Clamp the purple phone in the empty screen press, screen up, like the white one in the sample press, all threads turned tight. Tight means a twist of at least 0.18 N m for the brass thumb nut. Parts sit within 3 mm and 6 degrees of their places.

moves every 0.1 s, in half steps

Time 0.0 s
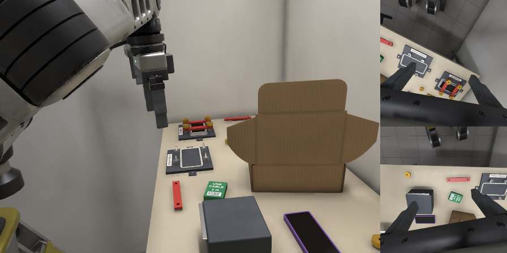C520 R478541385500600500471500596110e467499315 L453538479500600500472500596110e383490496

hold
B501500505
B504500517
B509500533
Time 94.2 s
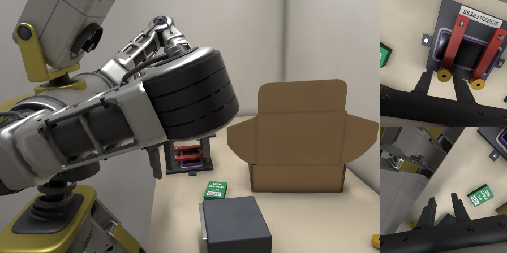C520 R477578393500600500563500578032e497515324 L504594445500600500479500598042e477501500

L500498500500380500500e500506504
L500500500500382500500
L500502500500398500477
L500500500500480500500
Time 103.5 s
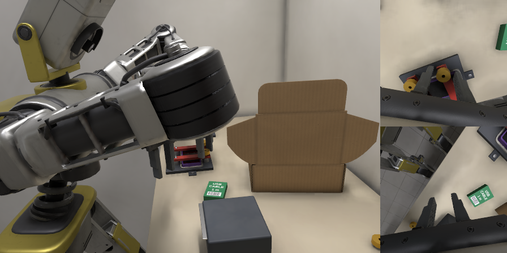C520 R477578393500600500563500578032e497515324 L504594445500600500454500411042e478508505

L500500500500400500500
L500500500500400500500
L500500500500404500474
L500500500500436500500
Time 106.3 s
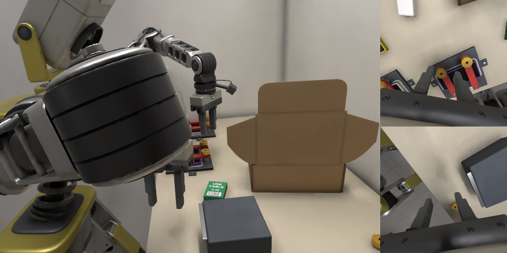C520 R480581363495599489593500464046e485512300 L509581462500600499445500417042e465509515

R504512416490604506500e440516426 L535486610501424502500
R504514421492602507500 L532490604501428502500
R505522425492600507500 L525492582503444501500
R503532431493598509500 L518496559503460501500
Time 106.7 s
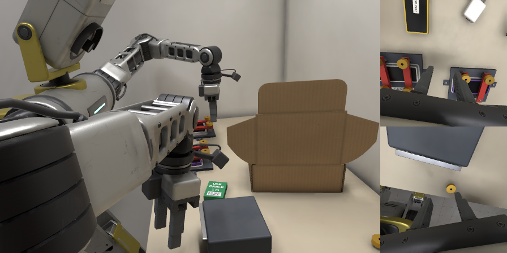C520 R481585346481598492541501409046e470518284 L515578482500600499489499401042e455515521

R502538452496584509500 L510498533502478499500
R500538477497564506500
R500524493498534504500
R501510497498510501500
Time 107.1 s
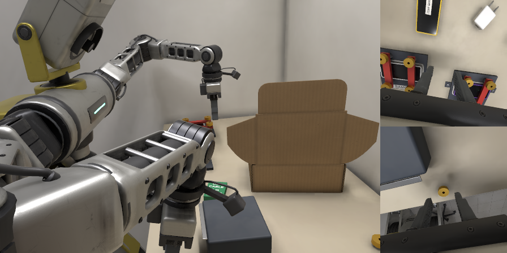C520 R481591341475597500503500400046e463525278 L516578485500600500496500400042e454516522

hold
hold
R497516502500500500496e503498501
R494532501e505506501
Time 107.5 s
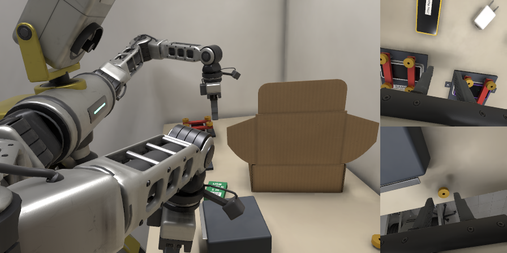C520 R481594341475597499502500400042e463525278 L516578485500600500495500400042e454516522

R491538501e505510501
R491536501
R493530500
R495522499
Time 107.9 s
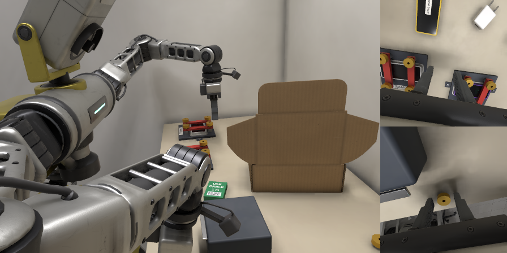C520 R479601341475597499503500400042e464527278 L516578485500600500495500400042e454516522

hold
R498502501
hold
R500500500500500500477
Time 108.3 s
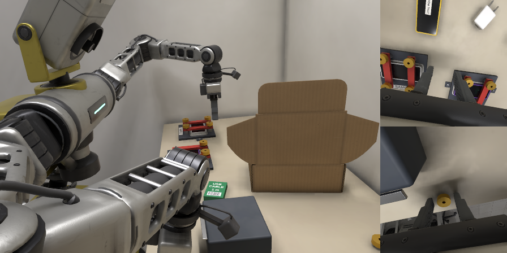C520 R479602341475597499503500400042e464528278 L516578485500600500495500400042e454516522

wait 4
R500500500500500500490
hold
hold
R501476502500492500500
R503450505500484500500
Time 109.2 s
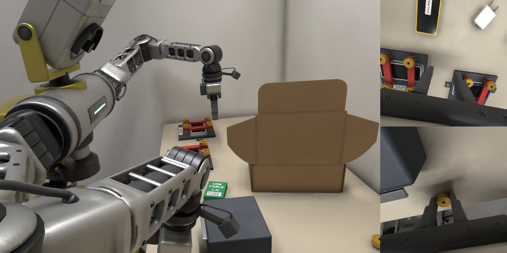C520 R479600341475597499505500400027e464527278 L516578485500600500495500400042e454516522

R503430524500470500500
R504422546500456500500
R504436574500448500500e577442571
R506460596500446500500e593444598
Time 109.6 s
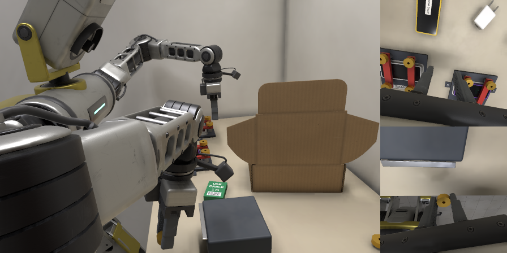C520 R480585351477597491534500406027e474517287 L516578485500600500495500400042e454516522

R506480608500446500500
R505494611501448502500
R505500611501448502500
R508500612503446501500
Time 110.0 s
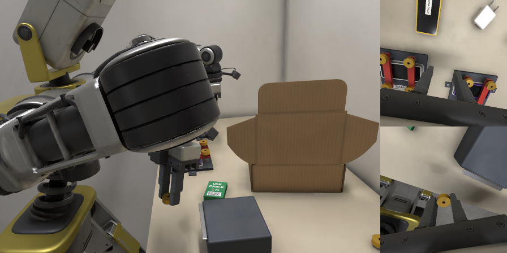C520 R481582374482597482569500427027e493512314 L516578485500600500495500400042e454516522

R513500613502446499500
R521502611502446499500
R539502605502446499500e516510614
R559502595502448499500e507512598
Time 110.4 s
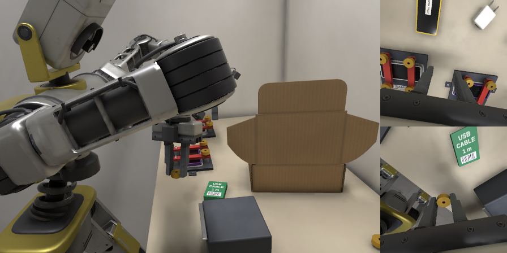C520 R485582398490597477592500462027e499513341 L516578485500600500495500400042e454516522

R576502574502450499500e502516571
R585504550502454499500
R573506529500464500500
R554508517499476498500
